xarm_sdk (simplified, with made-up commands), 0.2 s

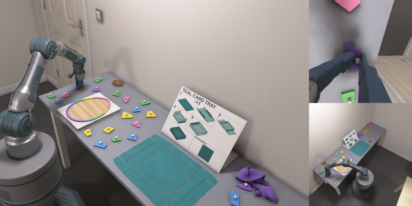R 694 156 772, 16 27 -95, 50 81 31, 17. Base. Camera -595 -959 1768, 76 29 -57, 39 -92 5
arm.set_servo_cartesian([694.0, 155.5, 771.8, 162.0, -0.1, 148.7])
arm.set_gripper_position(165)
base.move(0.0, 0.0, 0.0)

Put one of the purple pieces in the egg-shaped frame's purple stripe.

arm.set_servo_cartesian([694.2, 155.1, 771.4, 161.5, -0.1, 148.7])
arm.set_gripper_position(70)
base.move(0.1, 0.0, 0.0)
